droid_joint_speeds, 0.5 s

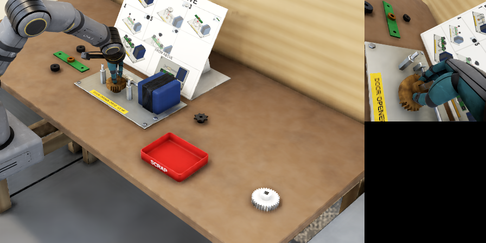R joints 51 32 47 110 15 23 -65, 511 7 56, 0 0 -100, 78 63 0, 21, tips 13 21 105, 20 56 105, 5 55 105. Torso joints 536. Base. Camera -460 -1306 1058, 56 58 -58, 73 -68 2

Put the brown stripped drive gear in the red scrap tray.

[0.09, -0.27, 0.10, -0.10, 0.09, 0.31, 0.10, 0.93, 0.001, 0.009, -0.005, 0.000, -0.005, -0.002, 0.000, -0.005, -0.002, 0.000, 0.000, 0.000, 0.000]
